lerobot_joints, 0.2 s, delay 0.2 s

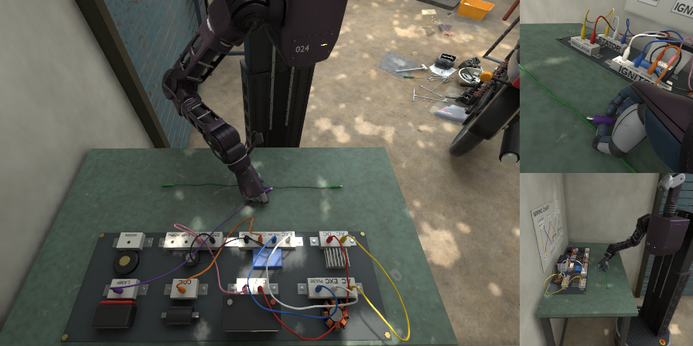R joints -25 41 1 125 39 -50 33, 350 -205 -2, 4 42 -91, 100 -7 1, 9, tips 15 24 89, 14 55 91, 6 36 62, -8 33 55, -18 32 50. Torso joints 694. Base. Camera 688 -334 636, -54 17 -83, 31 95 0
{"j1.pos": -24.7, "j2.pos": 40.6, "j3.pos": 0.5, "j4.pos": 125.2, "j5.pos": 39.4, "j6.pos": -49.8, "j7.pos": 33.3, "grip.pos": 11, "thumb_x.pos": 14.8, "thumb_y.pos": 24.2, "thumb_z.pos": 89.5, "index_x.pos": 14.5, "index_y.pos": 55.1, "index_z.pos": 91.4, "middle_x.pos": 5.5, "middle_y.pos": 36.3, "middle_z.pos": 62.4, "ring_x.pos": -8.0, "ring_y.pos": 33.3, "ring_z.pos": 54.9, "little_x.pos": -17.8, "little_y.pos": 32.3, "little_z.pos": 49.8, "t1.pos": 694.2, "forward.pos": 0.0, "left.pos": 0.0, "turn_left.pos": 0.0}

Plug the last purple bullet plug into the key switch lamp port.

{"j1.pos": -24.5, "j2.pos": 40.4, "j3.pos": 0.3, "j4.pos": 124.8, "j5.pos": 39.2, "j6.pos": -49.7, "j7.pos": 33.2, "grip.pos": 5, "thumb_x.pos": 14.2, "thumb_y.pos": 23.5, "thumb_z.pos": 89.9, "index_x.pos": 15.2, "index_y.pos": 46.7, "index_z.pos": 91.3, "middle_x.pos": 5.5, "middle_y.pos": 36.4, "middle_z.pos": 62.6, "ring_x.pos": -8.0, "ring_y.pos": 33.3, "ring_z.pos": 55.0, "little_x.pos": -17.6, "little_y.pos": 32.6, "little_z.pos": 49.6, "t1.pos": 693.8, "forward.pos": 0.1, "left.pos": -0.2, "turn_left.pos": 0.0}
